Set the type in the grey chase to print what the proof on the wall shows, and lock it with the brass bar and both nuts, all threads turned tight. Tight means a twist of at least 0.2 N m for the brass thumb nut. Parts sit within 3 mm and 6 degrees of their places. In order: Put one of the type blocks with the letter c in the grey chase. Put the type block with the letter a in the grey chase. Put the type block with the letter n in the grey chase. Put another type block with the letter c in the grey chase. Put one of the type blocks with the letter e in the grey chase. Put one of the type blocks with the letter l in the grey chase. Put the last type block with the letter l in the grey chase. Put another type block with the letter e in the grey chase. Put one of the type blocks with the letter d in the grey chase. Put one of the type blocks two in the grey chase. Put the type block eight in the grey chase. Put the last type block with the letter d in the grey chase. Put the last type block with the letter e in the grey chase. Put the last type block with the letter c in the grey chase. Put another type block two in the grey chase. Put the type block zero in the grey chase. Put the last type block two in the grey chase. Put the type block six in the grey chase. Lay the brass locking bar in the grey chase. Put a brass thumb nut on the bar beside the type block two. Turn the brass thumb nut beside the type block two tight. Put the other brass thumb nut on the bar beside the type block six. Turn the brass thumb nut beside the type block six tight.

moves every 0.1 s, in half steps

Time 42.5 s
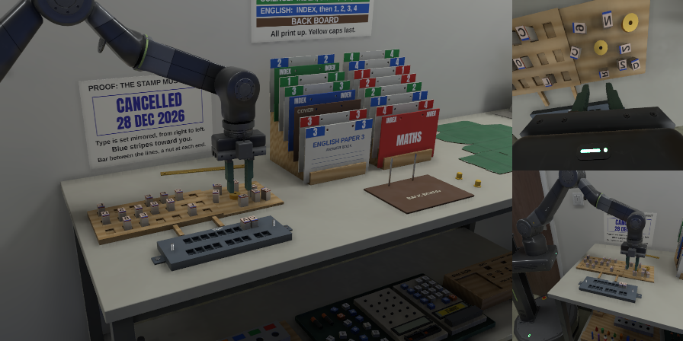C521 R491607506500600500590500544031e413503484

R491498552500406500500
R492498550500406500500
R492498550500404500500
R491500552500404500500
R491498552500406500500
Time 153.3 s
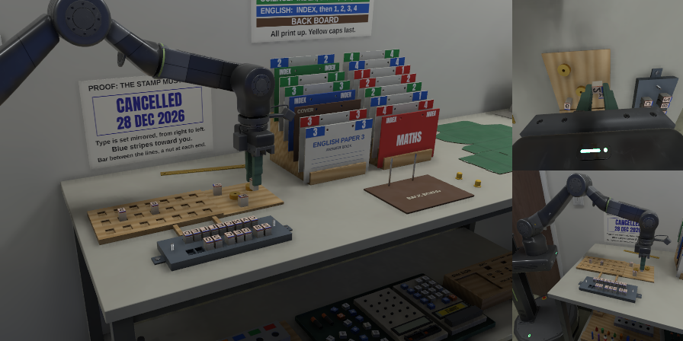C521 R499606514500600500547500412019e417513490

R467480431
R459490414500502500500
R456494409
R456498409
R456498409
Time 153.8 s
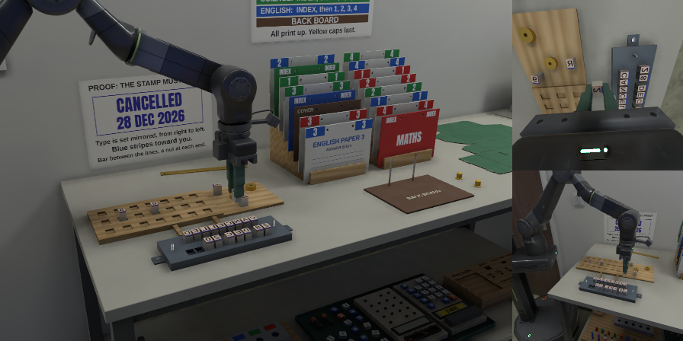C521 R488605491500600500546500411019e411498478

R457498407
R455498406500502500500
R454498408
R457498410
R460502417
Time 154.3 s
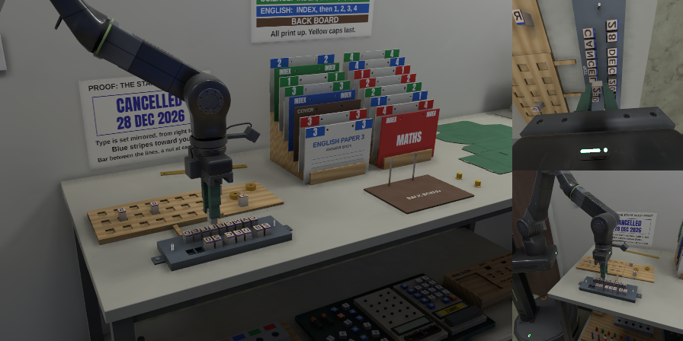C521 R477605466500600500546500411019e406488465

R465508427499502502500
R473512448
R484514467
R491508484
hold
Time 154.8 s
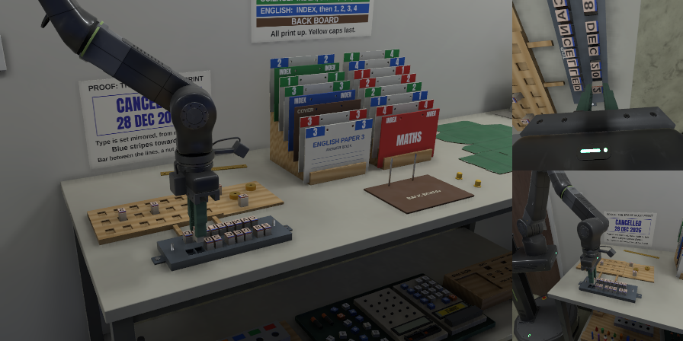C521 R473608456500600500545500411019e405486459

R497498501
hold
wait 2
R500510500
R500524500499502497500
R498528499
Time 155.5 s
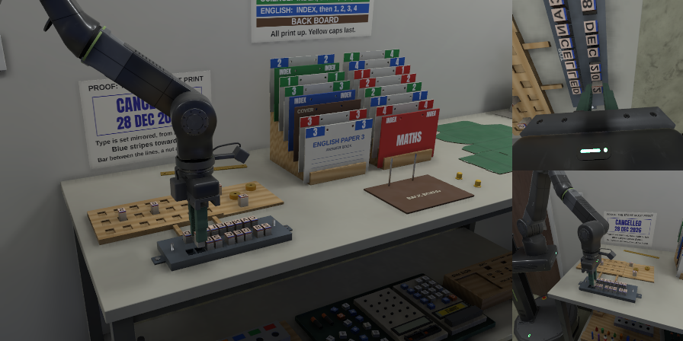C521 R473611456500600500544500410019e406488460

R497522501
R497516501
R497514501
hold
R497502501
